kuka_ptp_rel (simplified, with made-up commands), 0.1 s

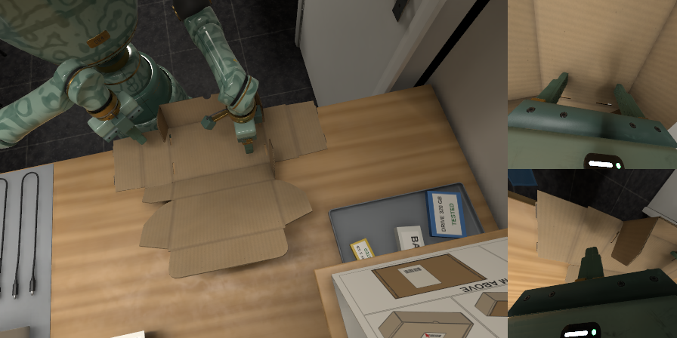R joints 49 27 -70 115 75 -114 104, 405 -68 868, 25 8 -96, -15 99 5, 0. L joints 43 -1 -15 64 52 -124 120, 547 163 815, 0 0 -100, -88 47 0, 86. Torso joints 356. Base. Camera 879 -12 1578, -30 16 -94, 61 79 -6

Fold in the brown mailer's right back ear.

R: PTP_REL {A1 -1.56, A2 3.44, A3 2.28, A4 -0.42, A5 -3.11, A6 7.41, A7 -7.02}
L: PTP_REL {A1 -0.03, A2 0.00, A3 0.02, A4 0.07, A5 0.01, A6 -0.07, A7 0.03}
L: GRIP(85.7)
